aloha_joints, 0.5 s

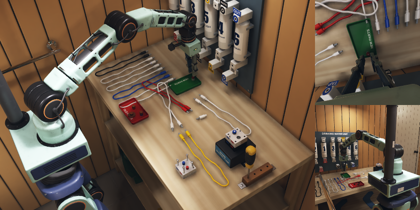R joints -12 66 2 52 -3 58 15, 705 150 918, 8 -1 -100, 0 100 -1, 22. Torso joints 444. Base. Camera -32 -977 2037, 31 64 -70, 86 -50 -9
[-0.216, 1.159, 0.028, 0.901, -0.059, 1.004, 0.256, 0.16, 0.444, 0.000, 0.000, 0.000]

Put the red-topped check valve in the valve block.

[-0.217, 1.182, 0.028, 0.891, -0.059, 0.987, 0.256, 0.16, 0.444, 0.000, 0.000, 0.000]
